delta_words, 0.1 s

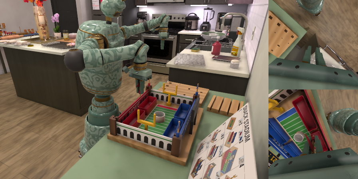R 29 393 852, 2 100 1, -77 1 64, 12. L 221 299 1471, -1 100 -1, -4 1 100, 15. Base. Camera 566, 0 41 91, 100 0 0

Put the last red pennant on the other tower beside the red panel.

R left 37 up 4 near 48 tipnear 1 ccw 1 close 12 L right 0 tipaway 0 B500500500
